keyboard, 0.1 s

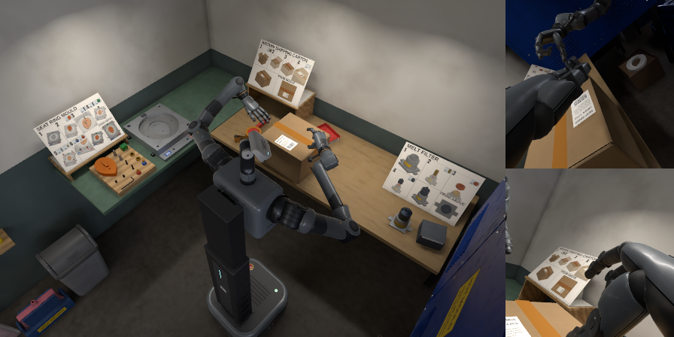R 279 1349 1386, -33 62 71, 6 -74 67, 49, tips 16 2 124, 28 90 125, 6 44 74, -13 40 66. L -23 1382 1573, 13 98 -13, -74 19 65, 28, tips 58 -103 74, 33 -142 97, 6 -153 101, -22 -144 97. Base. Camera 1694, -1 75 66, 100 2 0

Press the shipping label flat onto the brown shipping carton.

R> d11 r2 s14 e2 z5 thumb 0 -2 0 index 0 2 0 L> a13 r5 w3 q2 x1
